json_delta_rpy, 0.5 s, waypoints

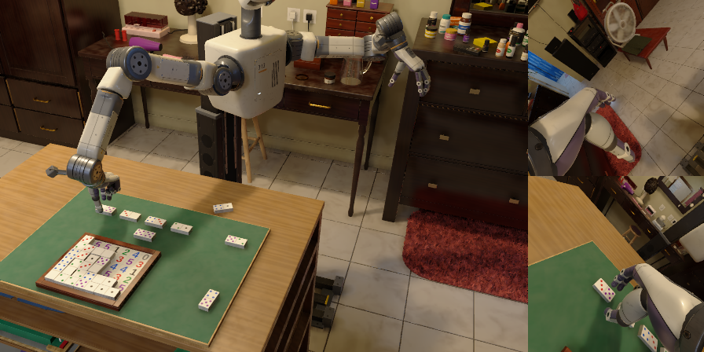R 23 -689 891, -2 3 -100, -56 83 3, 43, tips 15 18 125, 23 76 126, 7 76 125, -10 40 66, -21 39 60. L 569 214 1110, 0 0 -100, -100 0 0, 96, tips 15 12 123, 21 -106 124, 4 -106 125, -13 -107 122, -28 -104 102. Base. Camera 1151 -1399 1814, -50 67 -55, 80 60 2

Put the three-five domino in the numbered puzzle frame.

{"right": {"position": {"x": -23.2, "y": 18.2, "z": -26.6}, "rotation": {"roll": -0.1, "pitch": 0.0, "yaw": -16.2}, "grip": 0.45, "thumb": {"thumb_x": -0.1, "thumb_y": -0.2, "thumb_z": 0.0}, "middle": {"middle_x": 0.1, "middle_y": 0.4, "middle_z": -0.1}, "ring": {"ring_x": -0.1, "ring_y": 0.1, "ring_z": -0.7}, "little": {"little_x": -0.6, "little_y": 0.1, "little_z": -0.4}}, "left": {"position": {"x": 0.4, "y": -0.4, "z": 0.0}, "rotation": {"roll": 0.1, "pitch": 0.0, "yaw": 0.0}}, "base": {"forward": 0.0, "left": 0.1, "turn_left": 0.0}}
